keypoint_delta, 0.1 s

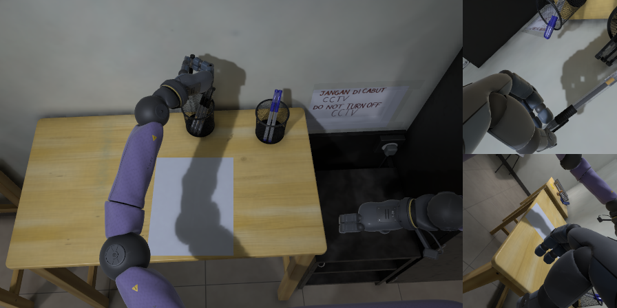R 283 896 320, -14 96 23, -99 -15 2, 60, tips 17 2 105, 26 78 107, 7 78 107. L -86 742 672, -6 8 99, -98 -17 -5, 4, tips 15 -17 106, 26 -36 98, 7 -36 98. Camera 1012, -1 87 50, 100 1 0

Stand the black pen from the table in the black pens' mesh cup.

R500500500500500500500500500t500501500i500500500m500500500 L503507516502498500493496500t501492499i500501499m500503499
